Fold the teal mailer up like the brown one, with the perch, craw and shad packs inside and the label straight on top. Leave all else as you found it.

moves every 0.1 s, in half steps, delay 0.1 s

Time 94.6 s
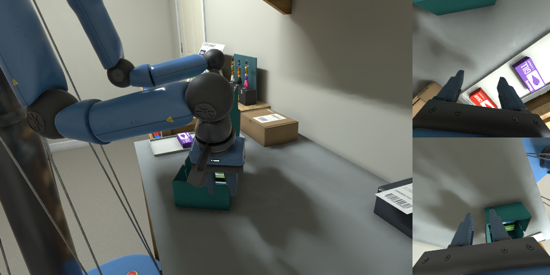C522 R504584375507594534402500520034e424538379 L504590494500600499411500546070e424537493

L525502590502438500500
L525502590500438500500
L525504590500438500500
L523504584502442500500
L514502553502464500500
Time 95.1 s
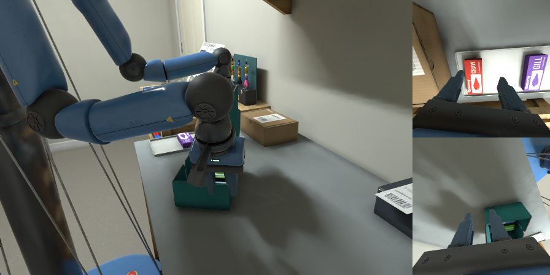C522 R504584375507594534402500520034e424538379 L511591520500600499401499487070e433533501

hold
hold
hold
hold
hold
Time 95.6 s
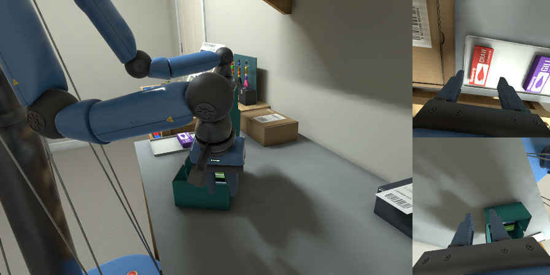C522 R503584375507594534402500520034e424538379 L512592526500600500404500472070e436532504

L502500500
hold
hold
hold
L502530500
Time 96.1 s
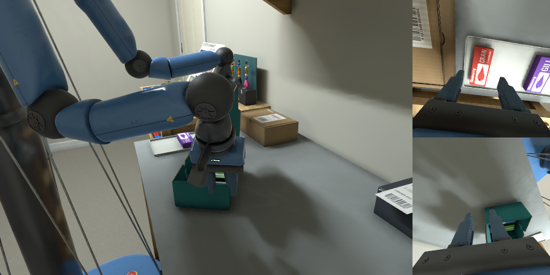C522 R504584375506594534402500520034e424538379 L513592526500600500404500472070e436532504

L506564502
L506576504500502500500
L504570502
L500554500
L500534500500500498500
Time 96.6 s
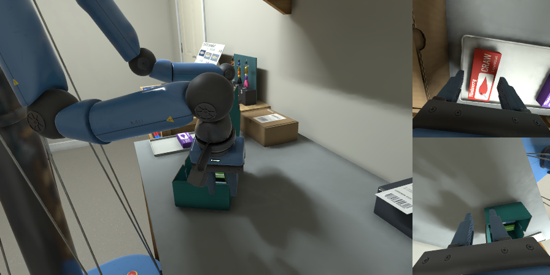C522 R504584375506594534402500520034e424538379 L514608527499600500404499473070e439530505

L498516500
hold
hold
L498502500500500502497
hold
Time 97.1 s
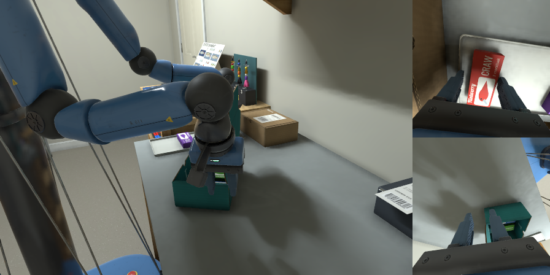C522 R503584375507594534402500520034e424538379 L514611527501600500404501473070e440530505

hold
L498502500500500502497
hold
L498502500500500502497
hold
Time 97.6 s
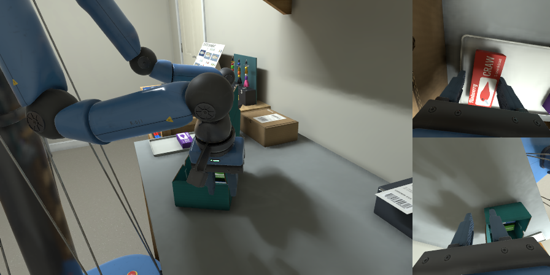C522 R503584375507594534402500520034e424538379 L514611527500600501404501473061e440529505

L496504500498500500497
hold
L496502500500500502497
hold
L498502500500500502497
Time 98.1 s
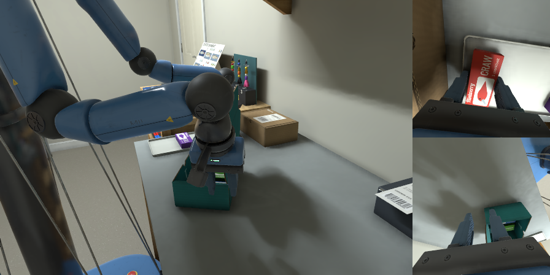C522 R504584375507594534402500520034e424538379 L514611527501600500404501473055e440530505

hold
L496502500500500502497
hold
L496502500500500502497
hold
hold
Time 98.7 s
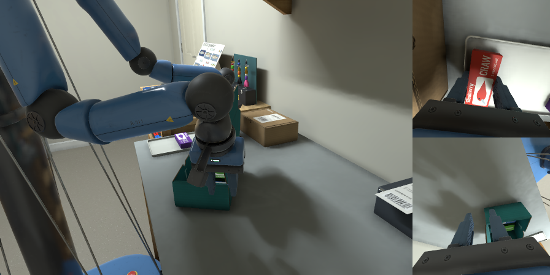C522 R504584375506594534402500520034e424538379 L514611527501600500404501473049e440530505

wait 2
L496448498
L497396494500502502500
L492394475500516500500
L482422450500532500500
L478454428500548502500
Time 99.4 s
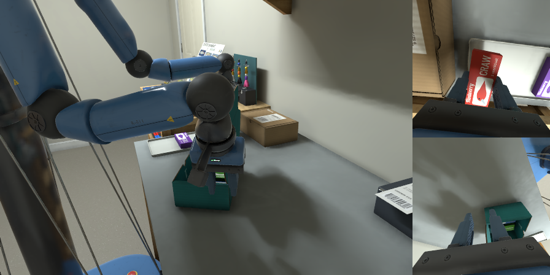C522 R504584376506594534402499520034e424538379 L513595525501600500403501477049e436532503

L475480416500558502500
L473494410500562502500
L473496408498562500500
L471496407498562500500
L471496409500562500500
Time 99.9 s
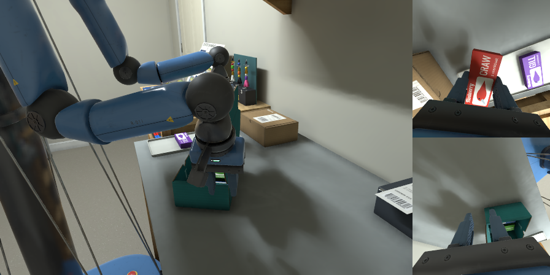C522 R504584375506594534402499520034e424538379 L506589500500600500406500535049e425536494

L473496410500562500500
L473496408500562502500
L476498402500562502500
L482498396498560500500
L487498389498560500500
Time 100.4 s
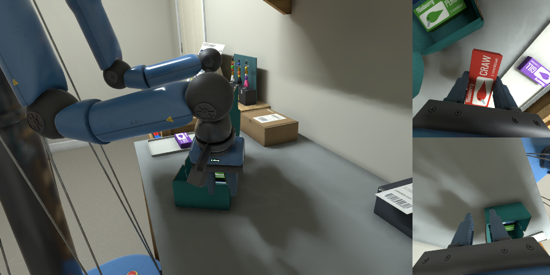C522 R504584375506594534402500520034e424538379 L499588473500600501443499582049e421537488

L492500381498562500500
L494500377498562500500
L494500379500560500500
L494500379500560500500
L493500385498558502500
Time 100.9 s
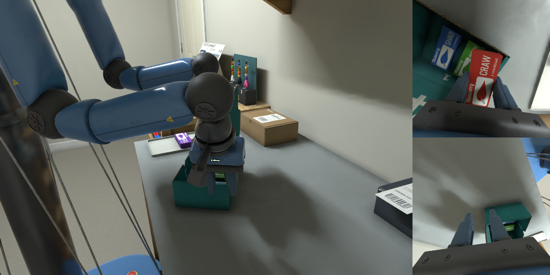C522 R504584375506594534402500520034e424538379 L497588444500600501492499600049e425535480

L496500429498536502500
L500500478
hold
L500498504
L500502502
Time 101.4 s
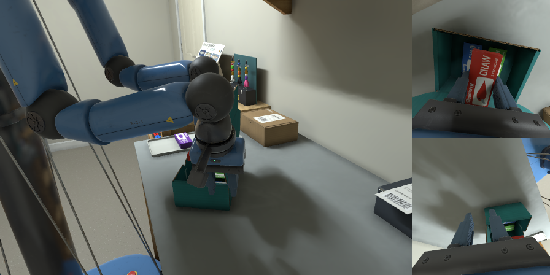C522 R504584375506594534402499520034e424538379 L496588428500600500520500598049e430533472

L500528500
L500554500
L500564500
L502560500
L500548500
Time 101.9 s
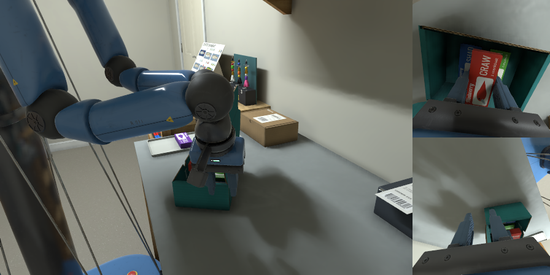C522 R504584375506594534402500520034e424538379 L496598428499600500520500598049e430532472

L498534502500500498509
L498516500
L500504500
L500502500
hold
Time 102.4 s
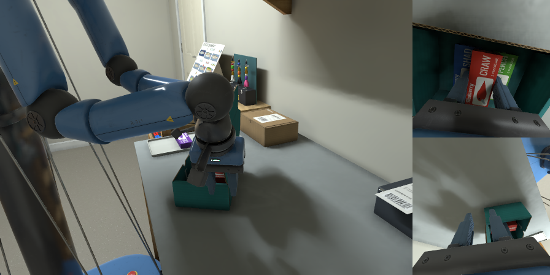C522 R504584375507594534402500520034e424538379 L496606428500600500520500598054e431532472

hold
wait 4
L500498502
hold
hold
hold
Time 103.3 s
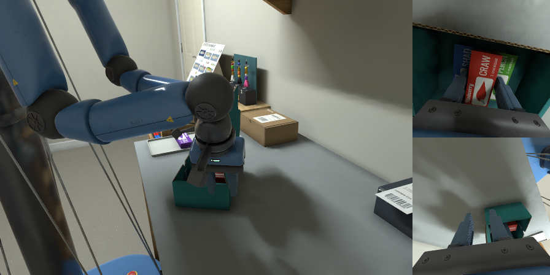C522 R504584375506594534402500520034e424538379 L496606428500600500520500598058e430532472

L500446502
L499398510500502500486
L502412548500514500500
L502446593500526500500
L505472617500532502500
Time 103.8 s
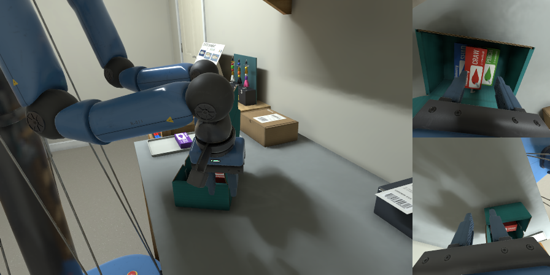C522 R504584375506594534402499520034e424538379 L496589438501600500530500596048e426535478

L508484623500534500486
L513490605495542494500
L519494582489550489500
L524494570485554487500
L527494564483554485500
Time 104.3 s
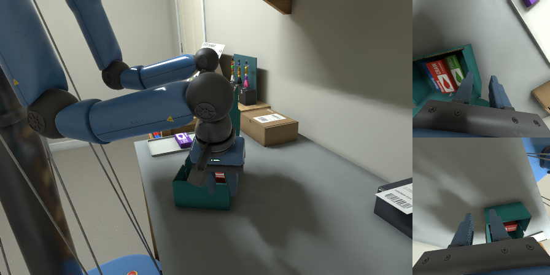C522 R504584375507594534402500520034e424538379 L501586465505599490566504575034e420538488

L529494561483556485500
L529494557483556485500
L535494539485556489500
L543494518489558491500
L550494500493560493500
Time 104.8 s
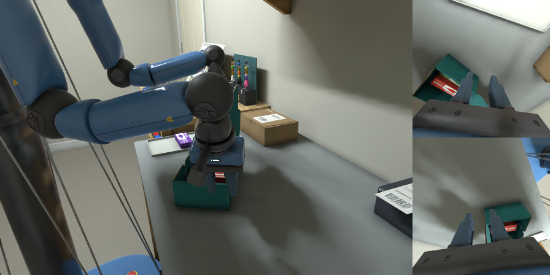C522 R503584376507594534402500520034e424538379 L509585477507596473594503535034e424537492

L553494488494560496500
L553494484494560496500
L549494484494556496500
L529496490496534498500
hold
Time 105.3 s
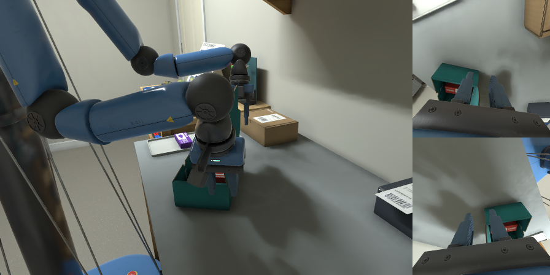C522 R504584375506594534402499520034e424538379 L523583473493594466598500482034e445528493

hold
L498498502
R500498502
R507500509500498500500 L503500508 B498499497
R517500517500496500500 L506500521500496500500 B496497493
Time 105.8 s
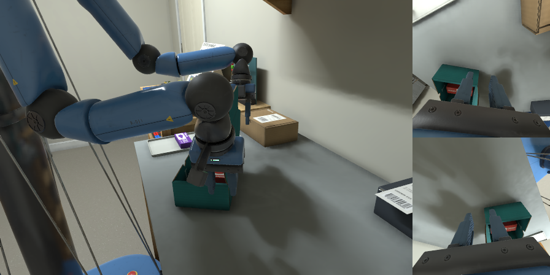C522 R504584376506594534402500520034e424538379 L523583474493594466598500480034e447527493

R524500528500494500500 L507500533500494500500 B493496489
R527498536500494498500 L507498541500494500500 B491495485
R531498542500494498500 L507496547500494500500 B489494482
R534498548500492500500 L507496550500492498500 B489493481
R534498547500492500500 L510500552502492498500 B489493481
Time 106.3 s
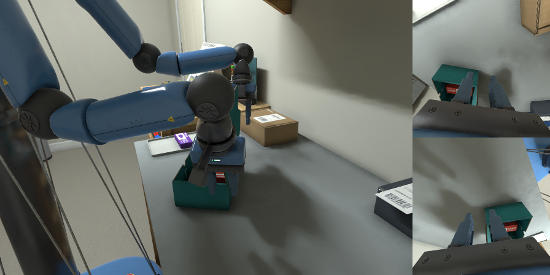C522 R504584376507594534402500520034e423537375 L523583474493594466598500480034e447526491

R533500543500494500500 L511502548502494500500 B490494482
R530500536500494500500 L510500540500494500500 B491495485
R522498528 L506500530 B494496489
R512498518 L504500518500498500500 B496497493
hold
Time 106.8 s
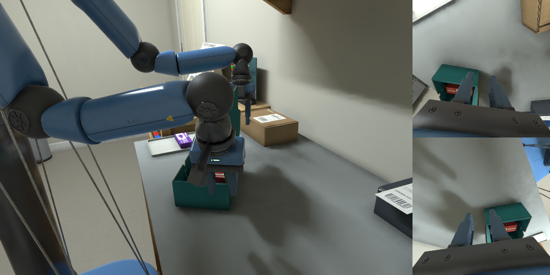C522 R503583375507594533402500520034e421534371 L523583473493594466598500480034e447525488

R502500502 L500500502
hold
hold
hold
hold
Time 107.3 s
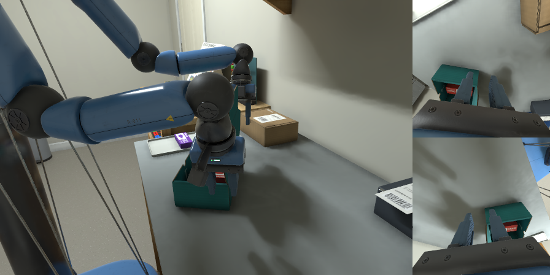C522 R504584375507594533402500520034e421534371 L523584473493594466598500480034e447525488

R501484530500504500492 L489484472500496500492
R504470560500508500500 L482470445500492502500
R506466572 L482466435500494502500
R510468566 L486468440
R507478540 L491480464
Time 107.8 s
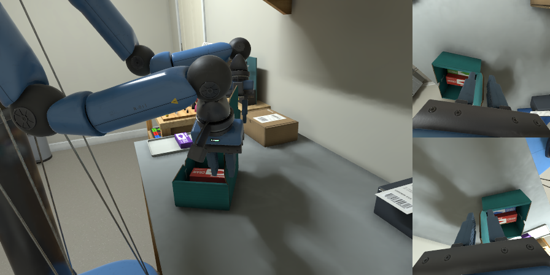C522 R505577389508594533403500524026e422534375 L519577461494594467599500484026e443527483

R502492514 L498494486
L500500498
R500500498502500500474 L500500500500500500474
R500500498
hold
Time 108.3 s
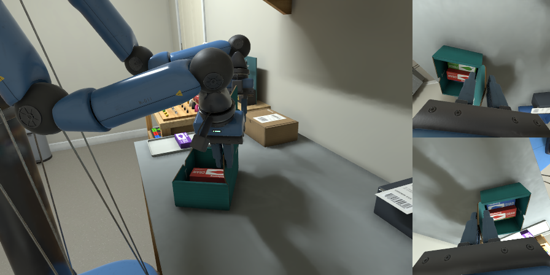C522 R506576391508594534403500524007e422534375 L519576459494594467599501484026e443527482

hold
hold
hold
hold
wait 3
R496500500500510498500 L496500500500488498500
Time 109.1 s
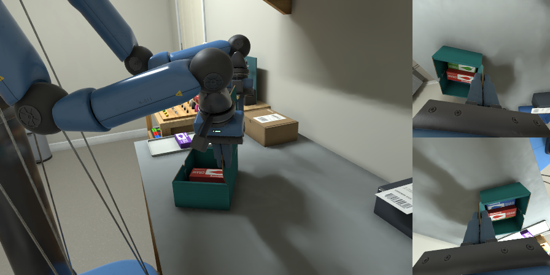C522 R506576391508594534403500524006e422534375 L519576459494594466599501484006e443527482

R492500502498522496500 L490500502500476496500
R486500504500530496500 L484500502500468496500
R484500504500534498500 L482500501498464498500
R484500506500536498500 L484500501498464498500
R486502506500536498500 L486500498498464498500
